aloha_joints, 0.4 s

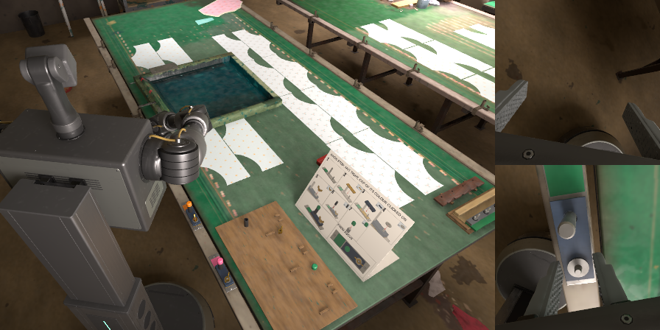R joints 70 -5 -110 60 -65 -8 -66, 510 -10 809, 0 0 -100, 67 -74 0, 35. L joints 56 79 -99 117 -18 -26 -71, 429 427 894, 50 -18 -85, 0 -98 20, 110. Torso joints 847. Base. Camera -552 -537 1960, 71 11 -70, 15 -99 -1
[0.971, 1.374, -1.725, 2.036, -0.307, -0.448, -1.245, 1.00, 1.229, -0.079, -1.915, 1.051, -1.128, -0.146, -1.146, 0.32, 0.847, 0.000, 0.000, 0.000]

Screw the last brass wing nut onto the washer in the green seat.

[0.971, 1.375, -1.725, 2.037, -0.306, -0.449, -1.245, 1.00, 1.278, -0.047, -1.872, 1.154, -1.190, -0.155, -1.069, 0.28, 0.847, 0.000, 0.000, 0.000]
